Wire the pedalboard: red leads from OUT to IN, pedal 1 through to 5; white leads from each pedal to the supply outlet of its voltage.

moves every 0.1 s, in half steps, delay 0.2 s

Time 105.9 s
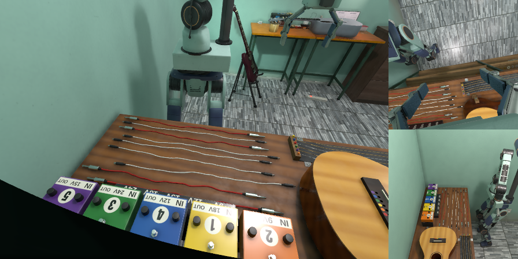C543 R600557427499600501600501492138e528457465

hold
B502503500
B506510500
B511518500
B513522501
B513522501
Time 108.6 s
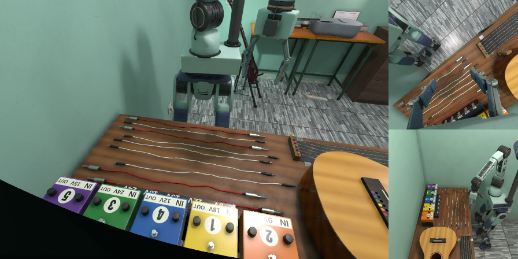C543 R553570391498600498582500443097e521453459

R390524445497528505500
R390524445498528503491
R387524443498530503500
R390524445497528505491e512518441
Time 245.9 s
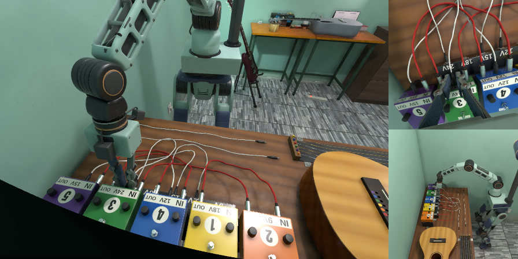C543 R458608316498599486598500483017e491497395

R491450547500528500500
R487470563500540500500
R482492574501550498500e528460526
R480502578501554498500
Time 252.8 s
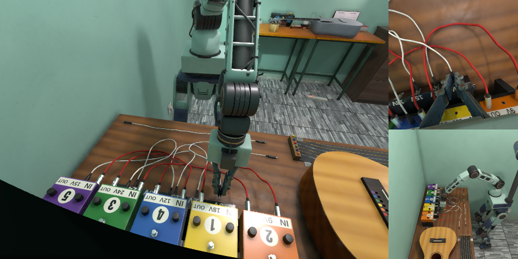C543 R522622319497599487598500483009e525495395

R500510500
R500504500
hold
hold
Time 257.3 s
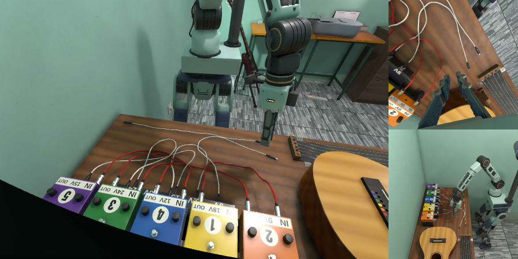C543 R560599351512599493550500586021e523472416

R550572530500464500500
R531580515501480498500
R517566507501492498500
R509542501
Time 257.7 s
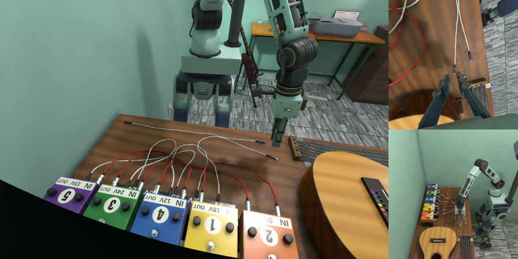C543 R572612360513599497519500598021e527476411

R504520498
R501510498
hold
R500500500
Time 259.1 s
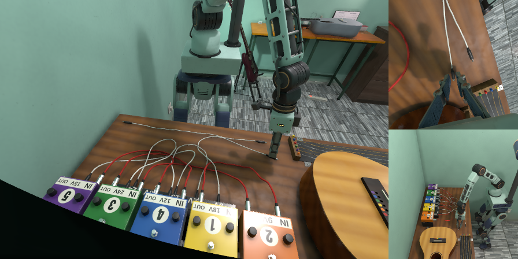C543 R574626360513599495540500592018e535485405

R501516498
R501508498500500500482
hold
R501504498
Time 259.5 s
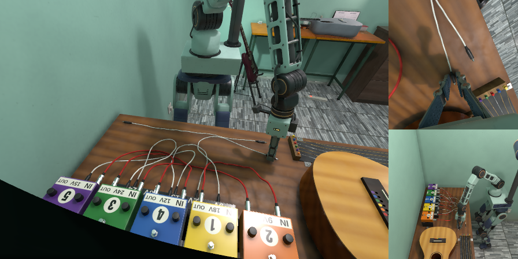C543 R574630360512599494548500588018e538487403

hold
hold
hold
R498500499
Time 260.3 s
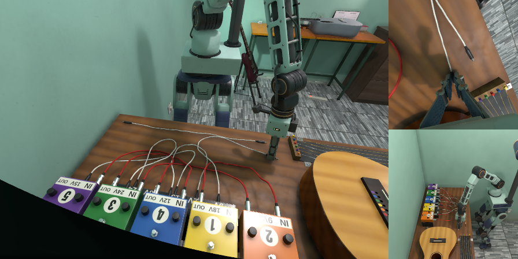C543 R574629360512599494549500587009e537486404

R487426477500552500500
R484432470500554500500
R478440457500556500500e519482529
R470450444500556500500
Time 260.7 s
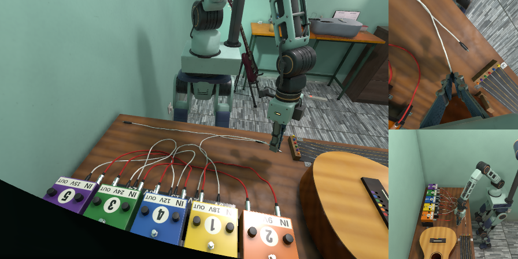C543 R571613356510599490572500569009e537477413

R460466426500552500500
R449480407500550500500
R444492396500548500500
R444500396499546502500
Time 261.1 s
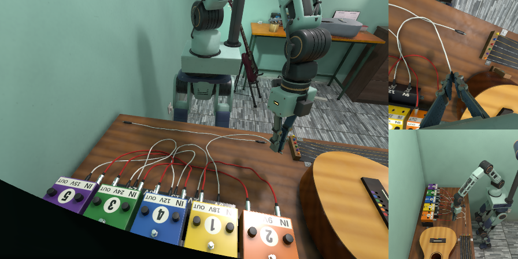C543 R565602344505599487594500534009e540476416

R442502395497544501500
R447508398497540501500
R458522415498530499500
R471538435498520499500
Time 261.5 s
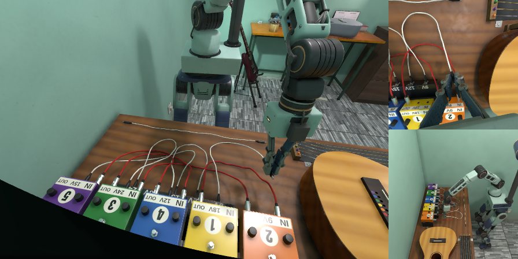C543 R553602321500599487600500499009e540487405

R485534457
R495522475497502501500
R499510487
R498504492
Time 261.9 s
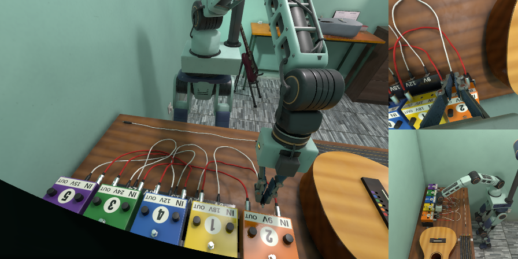C543 R546608306498599487598500482009e538501394

hold
hold
hold
hold
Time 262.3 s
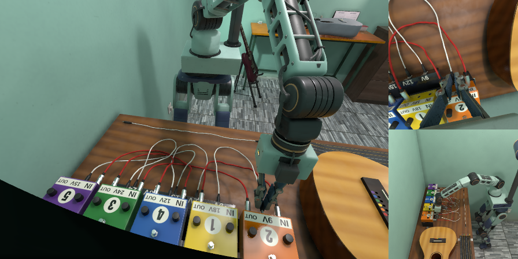C543 R545609304498599487598500482009e538503393

hold
R500498493
R498496484
R496496481
R496498481
R497498479
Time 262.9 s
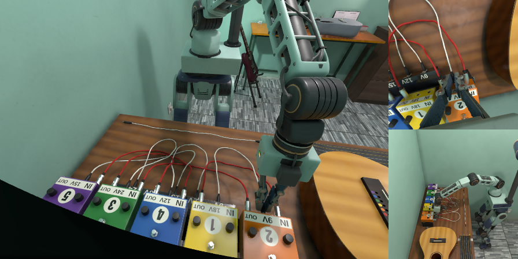C543 R545609302498599487598500482009e538505392

R495498478
R496498476
R496498476
R496498476
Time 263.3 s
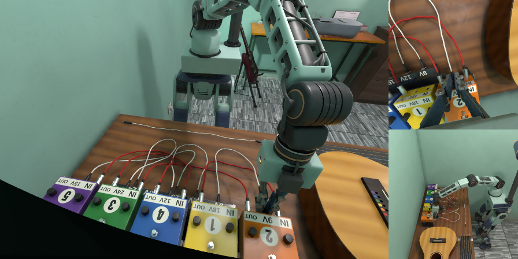C543 R545609300498599488598500482009e537509390

hold
hold
R498500492
R502500504
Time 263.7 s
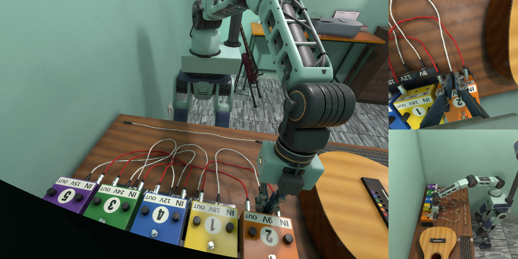C543 R545609299498599489598500482009e536512389

R501500506
R501500506499500502510
R501500506500500500508
hold
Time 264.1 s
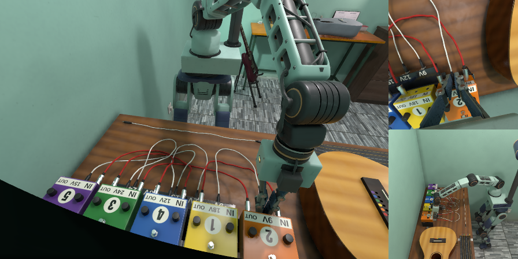C543 R545609300498599486598500482009e537507391

hold
R501496498
R502476501
R496456509
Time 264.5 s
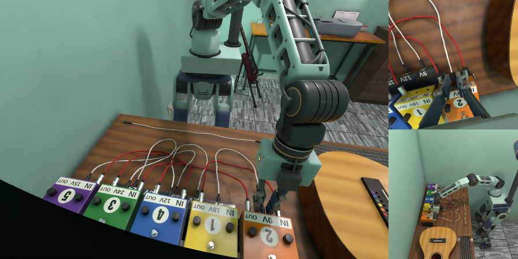C543 R545609300498599486598500482017e537507391

R479446529500508500500
R458452549502518501500
R436470565500528500500
R419492576500534500500
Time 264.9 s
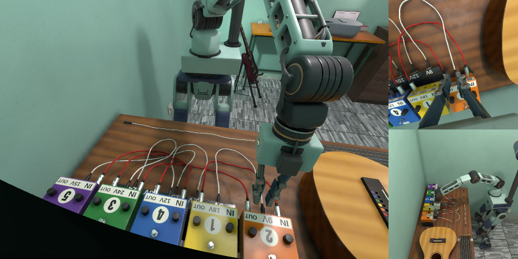C543 R542600305497599486598500478017e537500394

R410502582503536499500
R410502582503536499500
R409502584502536501500
R412502583502536501500e488462537
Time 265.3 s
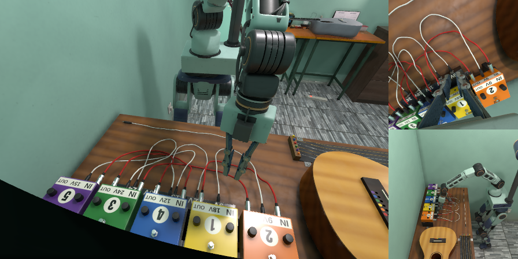C543 R524597321494599487589499454017e533484404

R412502583502536501500e487466534
R412502583502536501503e482468531
R409502584502538501500e477472528
R410502582502536501500e476476525
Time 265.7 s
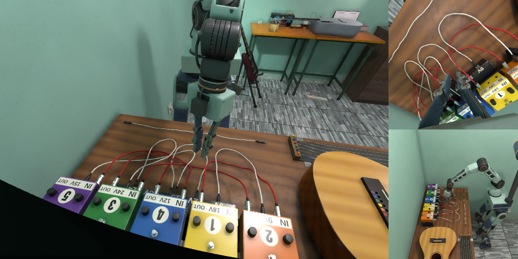C543 R505598340491599489573499432017e529475413

R410502582502536501500e475480524
R411502585501536498500e474482521
R411502585501536498500e472484520
R413502582502536501500e470486516
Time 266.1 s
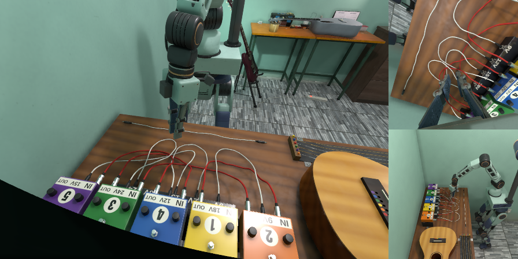C543 R485598358488599492552499414020e523469419

R409502584502536501500e470490514
R412502583502536501500e470492509
R412502583502536501500
R410502582502536501500
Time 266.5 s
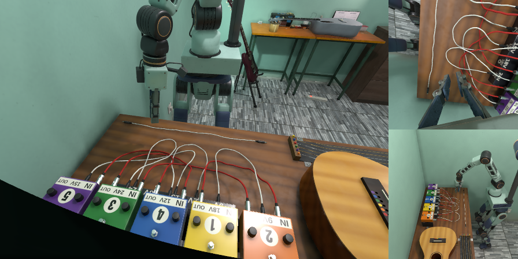C543 R465599376487599496527499404020e516466423

R414506580502534501500
R417516579502534501500
R425538568502528501500
R437560552502522501500
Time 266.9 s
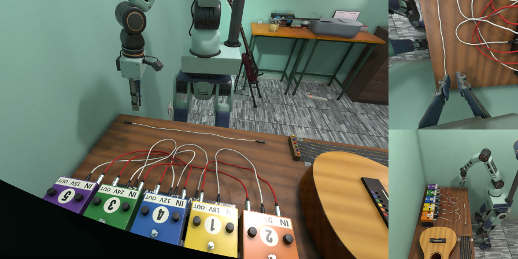C543 R446600394487599500499500400020e507465425

R455574533500514500500
R473576516499506502500
R487556506
R496536502
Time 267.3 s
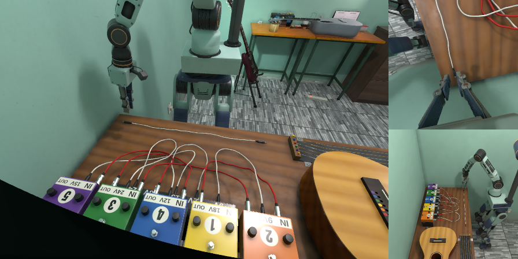C543 R434613404487599502485500401020e493471418

R497518501
R498508499
hold
hold
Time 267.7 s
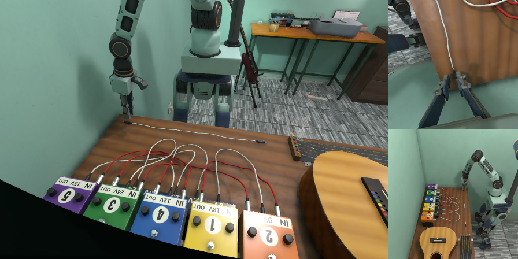C543 R433621405486599502485500401020e487476415

R500500500
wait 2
R493514500500502500500
R487528498500504500497
R484536499500504500500
R487534501500502500500
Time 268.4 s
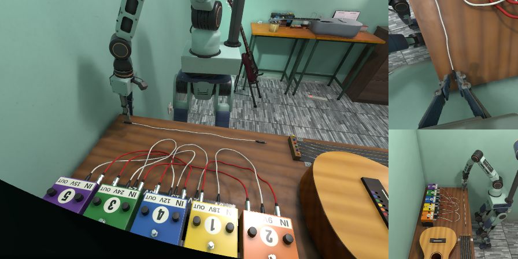C543 R432622405486599502484500401020e486477414

R492530502500502500500
R496520499
R498512499
R500506500500500500483
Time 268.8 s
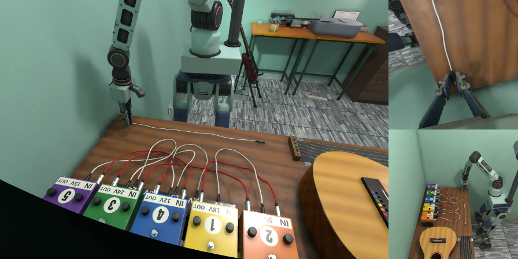C543 R429629405486599503482500402017e480483412

R500506500
hold
hold
hold
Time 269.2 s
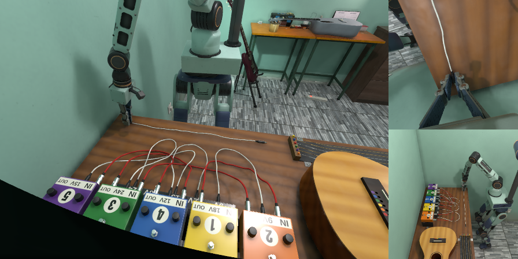C543 R429631405487599503481500402010e479484411

hold
R499500497500498500500
R502478494500494500500
R505452492500486500500
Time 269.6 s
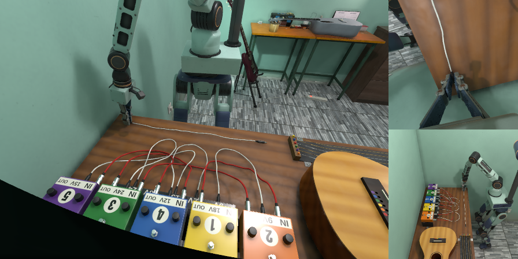C543 R429631405486599503481500402009e479484411

R507436486500470500500
R506436480500454500500
R505436474500444500500
R507440471500442500500
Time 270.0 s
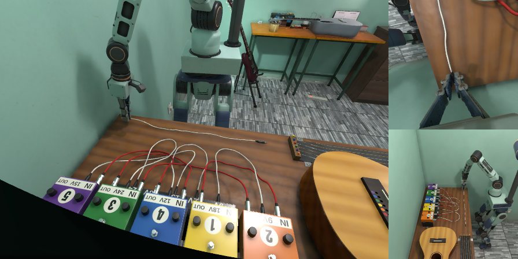C543 R430622403486599501494500400009e484478415

R510446463500444500500
R515448452502442501500
R528456435503444499500
R543464416501446498500
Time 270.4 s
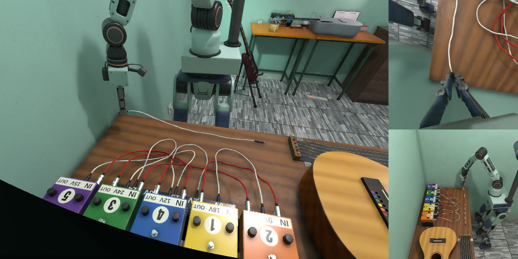C543 R432609396487599494536499407009e487469425

R553478401500454500500
R560490394500462500500
R564496391498466499500
R565496390498466499500
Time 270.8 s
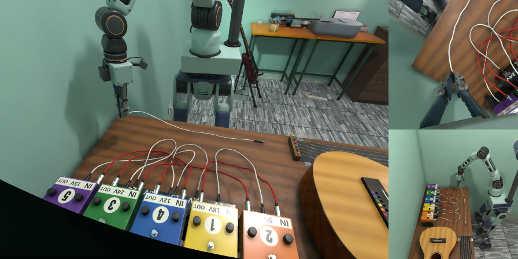C543 R440601379490599491570500428009e492467425

R563496393498466499500
R564496391498466499500
R563496393497468501500
R564496391497466501500
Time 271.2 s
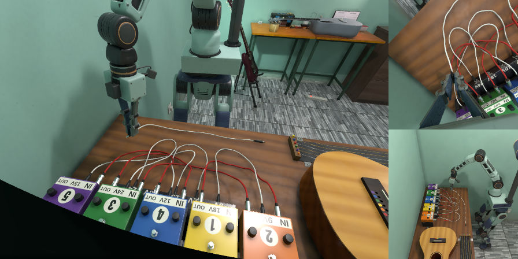C543 R454600355493599489586500449009e496472417

R561500396500468500500
R556506403500470500500
R539528430497478501500
R517546466497490501500e504536469
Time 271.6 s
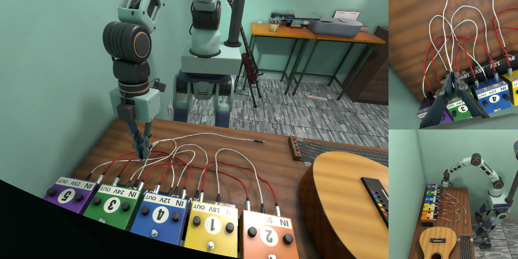C543 R468599332496599488596500472009e499480407

R505554489e500530478
R499554504e495520485
R497554522e493512493
R496550531498500499500e492506497
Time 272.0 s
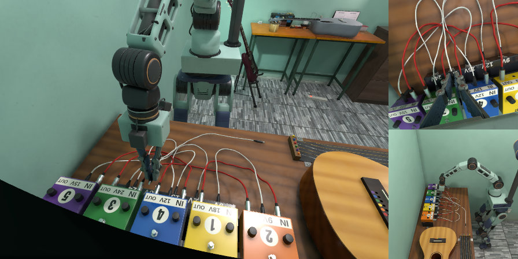C543 R474608322497599487598500483009e500489399

R496552531e491510496
R496552521
R498548511
R499534502
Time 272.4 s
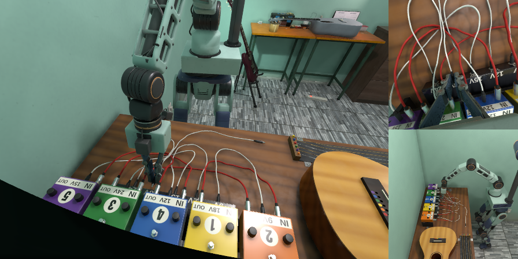C543 R473619327498599486598500483009e498491398

R500520500
R500512500
hold
hold
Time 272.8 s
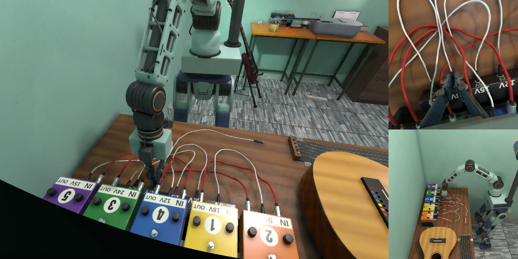C543 R473627328498599486598500483009e497495396

hold
hold
hold
R498498492
R497498483
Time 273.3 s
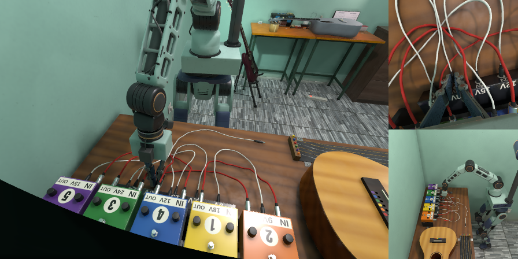C543 R473627328498599486598500482009e497495395

R496498481
R498500482
R495500478
R495500475
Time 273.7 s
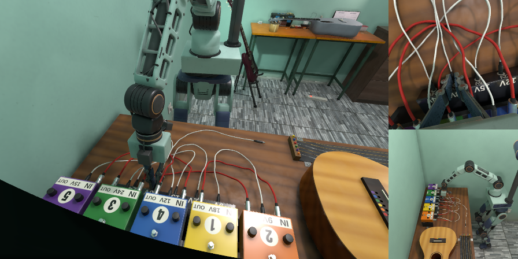C543 R473627326498599487598500482009e497497394

R494500470
R493500467
R493500467
hold
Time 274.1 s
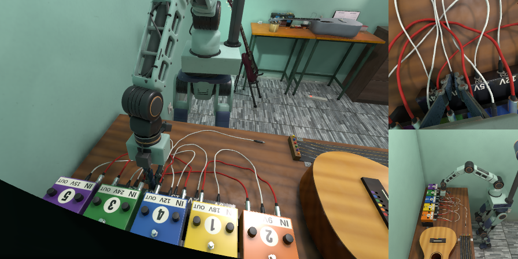C543 R473627325498599489598500482009e497499393

hold
R497500491
R501502503
R501500506
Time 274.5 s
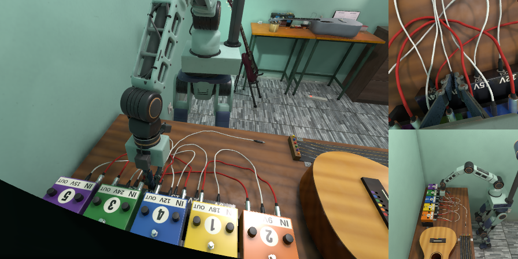C543 R472627324498599489598500482009e497500393

R499500504500500500510
R499500504500500500508
hold
hold
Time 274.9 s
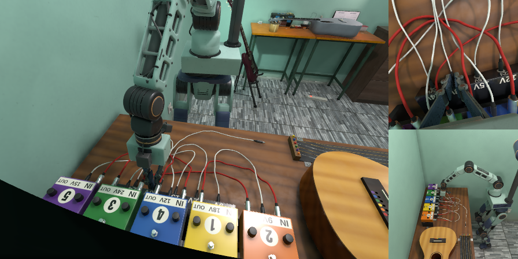C543 R472627324497599486598500482010e497498394

R500496500
R501476503
R500452507
R501428510
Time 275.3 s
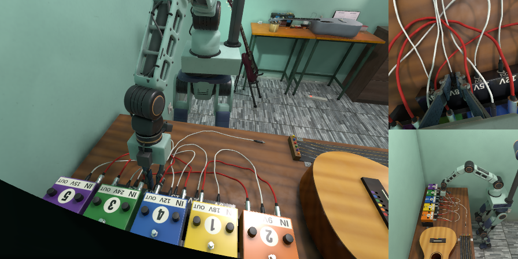C543 R473627325497599486598500482017e497497394

R501414510
R502410511
R507410514501496498500
R536430529501482498500
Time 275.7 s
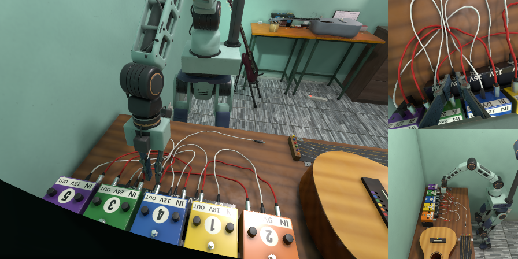C543 R473613327497599486598500482017e499488400

R571458544502466501500
R596480554502454501500
R607496559502448501500
R609504560503446499500
